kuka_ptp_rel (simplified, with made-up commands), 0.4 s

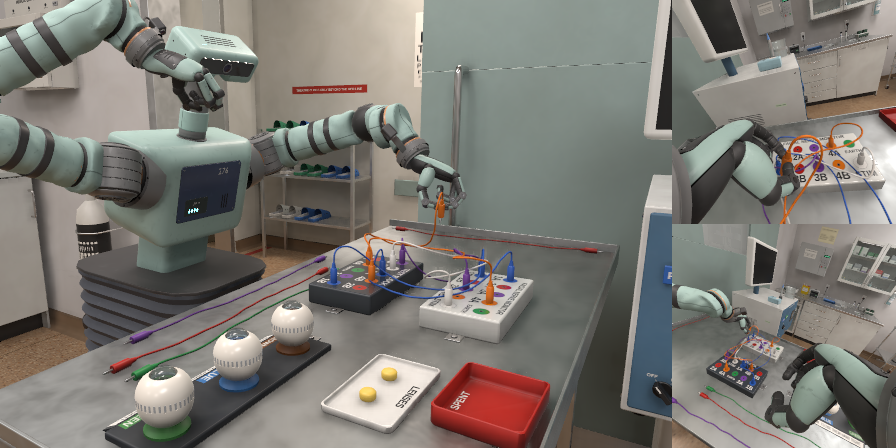R joints 112 113 -47 124 -83 89 -145, 381 -241 1191, 0 50 -87, 100 -1 0, 10, tips 14 23 90, 15 56 91, 5 36 63. L joints 115 42 -84 78 88 -71 124, 692 6 1017, 20 -47 -86, -92 -39 0, 1, tips 15 -30 90, 16 -49 91, 5 -38 52. Torso joints 155. Base. Camera 1016 -870 1194, -52 83 -21, 85 53 0

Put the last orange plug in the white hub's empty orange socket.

R: GRIP(10.1)
L: PTP_REL {A1 -8.94, A2 -11.76, A3 7.16, A4 -22.42, A5 -4.87, A6 24.21, A7 -21.19}
L: GRIP(0.0)
